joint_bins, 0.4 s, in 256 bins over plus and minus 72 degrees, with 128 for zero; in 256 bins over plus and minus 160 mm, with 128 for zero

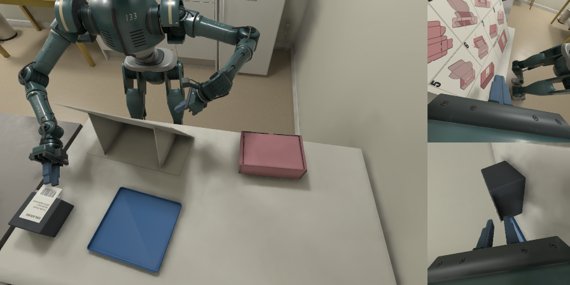R joints 55 37 -69 79 -20 -17 2, 702 -165 80, 93 34 -16, -18 5 -98, 22. L joints 72 74 -71 100 133 -76 106, 421 256 157, -5 -77 -64, -100 6 0, 0. Torso joints 329. Base. Camera 955 421 738, -55 -3 -83, -4 100 -1

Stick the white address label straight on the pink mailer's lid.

128 121 130 118 125 132 128 1 128 128 128 127 128 128 128 0 128 128 128 128
